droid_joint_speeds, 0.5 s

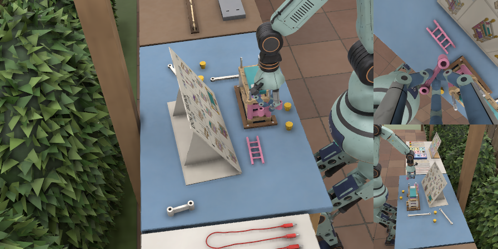R joints -1 -5 133 8 44 68, 289 26 169, -2 9 -100, 30 -95 -9, 4, tips 0 -14 147, 7 5 145, -6 5 145. Torso joints 196. Base. Camera 548 1048 1164, 1 -70 -71, -99 8 -10

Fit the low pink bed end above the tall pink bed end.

[0.60, -0.17, -0.03, 0.11, 0.22, -0.11, 1.00, 0.000, 0.002, -0.001, 0.002, -0.001, 0.000, -0.002, -0.003, 0.000, 0.000, 0.000, 0.000, 0.000]
